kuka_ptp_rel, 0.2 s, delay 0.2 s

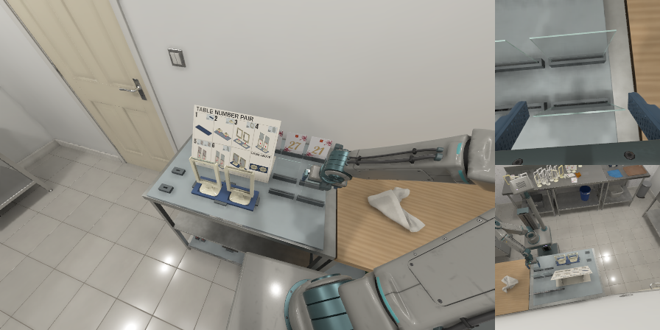R joints 65 31 78 139 -84 33 -99, 469 3 175, 43 -2 -90, -5 -100 0, 110. Torso joints 598. Base. Camera -1 169 746, 64 16 -75, 25 -97 0

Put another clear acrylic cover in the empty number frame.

PTP_REL {A1 -0.02, A2 0.03, A3 -0.05, A4 0.00, A5 -0.07, A6 0.00, A7 0.02}
GRIP(103.9)
